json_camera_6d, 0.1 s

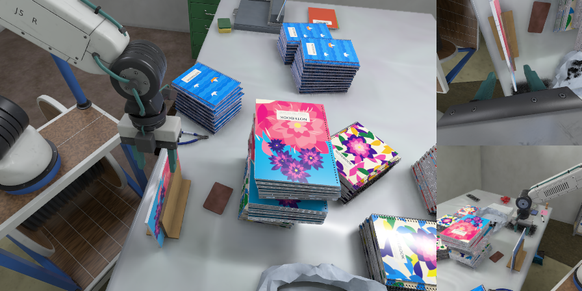R -135 42 581, -3 74 67, 99 10 -7, 60. Camera 1501, 1 -61 -79
{"arm": {"position": [-0.135, 0.042, 0.581], "rotation": [0.119, -0.667, 0.735, 0.992, 0.103, -0.067], "gripper": 0.060}}

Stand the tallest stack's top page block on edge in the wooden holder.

{"arm": {"position": [-0.135, 0.031, 0.567], "rotation": [0.119, -0.666, 0.736, 0.992, 0.105, -0.066], "gripper": 0.060}}
